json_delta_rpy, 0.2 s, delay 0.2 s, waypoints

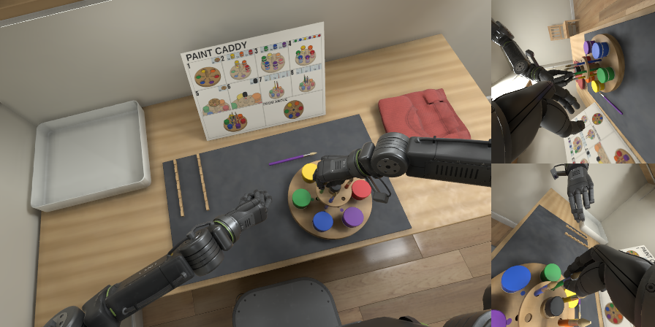R 408 -177 168, 1 4 -100, 35 94 4, 0, tips 12 30 104, 20 44 105, 5 42 105, -8 35 51, -18 33 46. L 411 7 200, 80 -18 -57, 18 98 -6, 21, tips 13 -22 104, 20 -56 105, 5 -56 105, -8 -34 55, -18 -33 49. Base. Camera 195 10 894, 40 0 -91, -22 -97 -9

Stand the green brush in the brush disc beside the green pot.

{"right": {"position": {"x": 2.3, "y": -0.7, "z": -13.2}, "rotation": {"roll": 0.0, "pitch": -0.9, "yaw": 0.0}, "thumb": {"thumb_x": 0.6, "thumb_y": 4.8, "thumb_z": -1.0}, "index": {"index_x": -1.2, "index_y": -2.3, "index_z": -0.5}, "middle": {"middle_x": -0.1, "middle_y": -2.4, "middle_z": -1.0}, "ring": {"ring_x": 0.0, "ring_y": 0.0, "ring_z": 0.1}, "little": {"little_x": 0.2, "little_y": 0.0, "little_z": 0.0}}, "left": {"position": {"x": -0.2, "y": 0.2, "z": 0.9}, "grip": 0.26, "thumb": {"thumb_x": 0.0, "thumb_y": -0.1, "thumb_z": 0.5}, "middle": {"middle_x": 0.1, "middle_y": -0.4, "middle_z": 0.0}, "ring": {"ring_x": 0.0, "ring_y": 0.0, "ring_z": 0.1}, "little": {"little_x": 0.5, "little_y": 0.1, "little_z": -0.6}}, "base": {"forward": 0.0, "left": -0.1, "turn_left": 0.0}}
